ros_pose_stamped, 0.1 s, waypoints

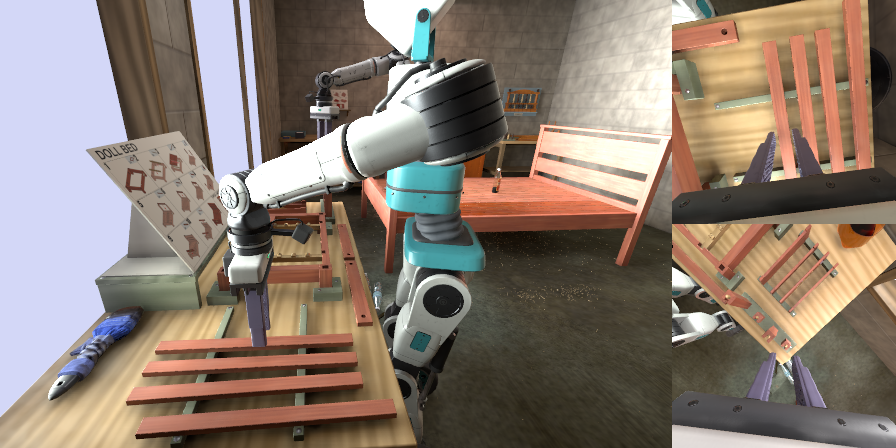R 419 -380 254, 0 0 -100, 80 -60 0, 30. L 323 482 44, -1 0 -100, -26 96 0, 31. Base. Camera 99 896 425, 19 -91 -36, -98 -21 1
right_pose: {position: {x: 0.4194, y: -0.3799, z: 0.2536}, orientation: {x: 0.894, y: 0.449, z: 0.001, w: 0.001}}
right_gripper: {position: 0.0299}
left_pose: {position: {x: 0.3227, y: 0.4815, z: 0.0444}, orientation: {x: 0.134, y: -0.991, z: 0.001, w: 0.003}}
left_gripper: {position: 0.0309}
base: {forward: 0.0000, left: 0.0000, turn_left: 0.000}

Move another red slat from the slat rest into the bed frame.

right_pose: {position: {x: 0.4197, y: -0.3793, z: 0.2535}, orientation: {x: 0.894, y: 0.449, z: 0.000, w: 0.002}}
left_pose: {position: {x: 0.3231, y: 0.4816, z: 0.0326}, orientation: {x: 0.136, y: -0.991, z: 0.001, w: -0.003}}
left_gripper: {position: 0.0299}
base: {forward: -0.0001, left: 0.0005, turn_left: 0.000}
